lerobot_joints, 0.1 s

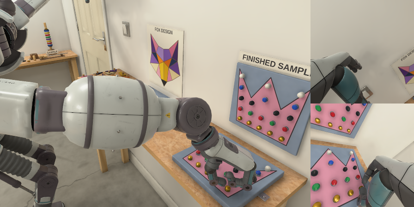R joints 119 94 -104 85 67 -46 42, 601 -854 875, -1 -1 -100, 78 -62 0, 2, tips 24 42 134, 27 75 136, 8 54 92. L joints 150 47 -73 133 73 -101 80, 561 94 1345, 36 3 -93, -93 1 -36, 119, tips 22 14 152, 30 -130 154, 6 -130 154. Torso joints 408. Base. Camera 249 -1147 1346, 39 80 -46, 89 -45 -3
{"right_j1.pos": 119.3, "right_j2.pos": 93.8, "right_j3.pos": -103.6, "right_j4.pos": 84.5, "right_j5.pos": 66.6, "right_j6.pos": -46.0, "right_j7.pos": 41.6, "right_grip.pos": 2, "right_thumb_x.pos": 23.9, "right_thumb_y.pos": 42.0, "right_thumb_z.pos": 133.6, "right_index_x.pos": 26.7, "right_index_y.pos": 74.9, "right_index_z.pos": 135.6, "right_middle_x.pos": 8.2, "right_middle_y.pos": 54.3, "right_middle_z.pos": 92.3, "left_j1.pos": 149.5, "left_j2.pos": 46.6, "left_j3.pos": -72.7, "left_j4.pos": 132.8, "left_j5.pos": 73.3, "left_j6.pos": -101.3, "left_j7.pos": 80.4, "left_grip.pos": 100, "left_thumb_x.pos": 21.5, "left_thumb_y.pos": 13.5, "left_thumb_z.pos": 151.9, "left_index_x.pos": 29.9, "left_index_y.pos": -129.7, "left_index_z.pos": 153.6, "left_middle_x.pos": 5.8, "left_middle_y.pos": -130.2, "left_middle_z.pos": 154.5, "t1.pos": 408.3, "forward.pos": 0.0, "left.pos": 0.0, "turn_left.pos": 0.0}

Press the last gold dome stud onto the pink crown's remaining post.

{"right_j1.pos": 119.4, "right_j2.pos": 94.0, "right_j3.pos": -103.2, "right_j4.pos": 84.6, "right_j5.pos": 66.8, "right_j6.pos": -46.4, "right_j7.pos": 41.1, "right_grip.pos": 0, "right_thumb_x.pos": 23.9, "right_thumb_y.pos": 45.4, "right_thumb_z.pos": 133.6, "right_index_x.pos": 26.7, "right_index_y.pos": 70.0, "right_index_z.pos": 135.6, "right_middle_x.pos": 8.0, "right_middle_y.pos": 54.6, "right_middle_z.pos": 93.1, "left_j1.pos": 149.5, "left_j2.pos": 46.5, "left_j3.pos": -72.7, "left_j4.pos": 132.8, "left_j5.pos": 73.3, "left_j6.pos": -101.3, "left_j7.pos": 80.4, "left_grip.pos": 100, "left_thumb_x.pos": 21.5, "left_thumb_y.pos": 13.5, "left_thumb_z.pos": 151.9, "left_index_x.pos": 29.9, "left_index_y.pos": -129.7, "left_index_z.pos": 153.6, "left_middle_x.pos": 5.8, "left_middle_y.pos": -130.2, "left_middle_z.pos": 154.5, "t1.pos": 408.3, "forward.pos": 0.0, "left.pos": 0.0, "turn_left.pos": 0.0}
